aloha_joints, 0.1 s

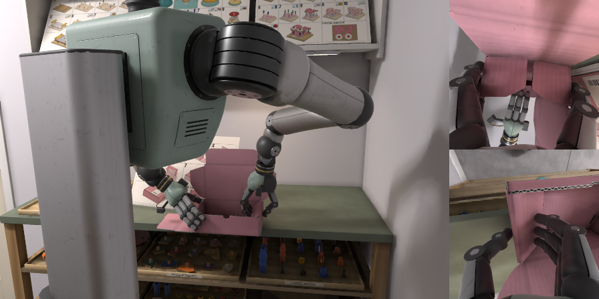R joints 74 15 -97 86 -64 -14 37, 508 39 57, 6 23 -97, -51 84 16, 32, tips 0 -27 144, 23 25 146, 0 23 146, -23 23 146. L joints 61 73 -119 115 5 1 -39, 413 200 40, 40 -66 -64, 85 52 0, 126, tips 0 83 140, 23 -70 148, 0 -73 146, -23 -72 147. Torso joints 859. Base. Camera -431 -592 508, 76 62 -21, 63 -78 -2
[1.073, 1.268, -2.083, 2.009, 0.080, 0.010, -0.685, 1.00, 0.000, 0.083, 0.140, 0.023, -0.070, 0.148, 0.000, -0.073, 0.146, -0.023, -0.072, 0.147, 1.284, 0.255, -1.691, 1.503, -1.114, -0.243, 0.645, 0.26, 0.000, -0.027, 0.144, 0.023, 0.025, 0.146, 0.000, 0.023, 0.146, -0.023, 0.023, 0.146, 0.859, 0.000, 0.000, 0.000]

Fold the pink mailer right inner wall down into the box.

[1.073, 1.267, -2.083, 2.007, 0.081, 0.010, -0.686, 1.00, 0.000, 0.084, 0.140, 0.023, -0.072, 0.147, 0.000, -0.074, 0.146, -0.023, -0.072, 0.147, 1.289, 0.123, -1.745, 1.381, -1.197, -0.290, 0.704, 0.13, 0.000, -0.023, 0.143, 0.023, 0.021, 0.146, 0.000, 0.020, 0.146, -0.023, 0.020, 0.146, 0.859, 0.000, 0.000, 0.000]
